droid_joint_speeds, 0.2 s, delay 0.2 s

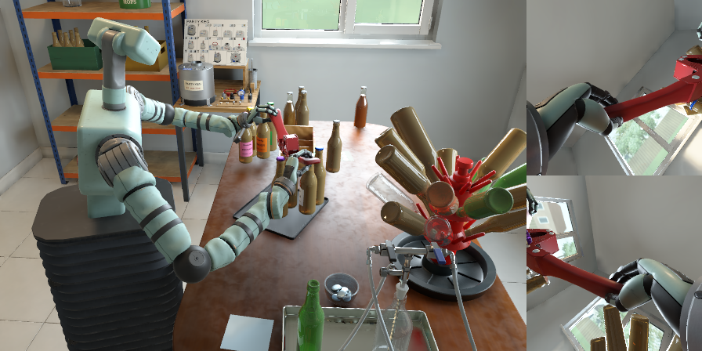R joints 32 48 -26 104 49 18 -21, 598 -166 281, 87 45 -18, 4 32 95, 10, tips 10 32 102, 21 54 106, 5 55 106. L joints 34 59 -33 98 45 37 -16, 601 218 279, 87 -48 -12, 1 25 -97, 10, tips 10 -34 102, 20 -56 106, 6 -57 106. Torso joints 214. Base. Camera 166 -1273 899, 22 84 -49, 97 -25 0

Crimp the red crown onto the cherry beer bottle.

[1.06, 0.15, -0.35, 0.22, 0.12, -1.85, 0.43, 1.00, 0.000, 0.005, -0.004, -0.002, 0.005, 0.003, 0.002, 0.005, 0.000, 1.09, 0.31, -0.40, 0.43, 0.33, -1.81, 0.22, 1.00, 0.000, 0.000, 0.000, 0.000, 0.000, 0.000, 0.000, 0.000, 0.000, 0.000, 0.000, 0.000, 0.00]
